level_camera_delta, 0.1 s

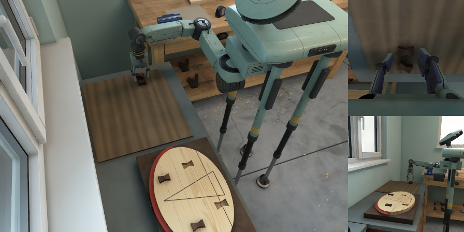R -174 1025 1174, 0 100 -1, -94 0 -33, 60. Base. Camera 1097, 0 76 65, 100 -1 0

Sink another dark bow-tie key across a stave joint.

R500504500500500500500 B500500500
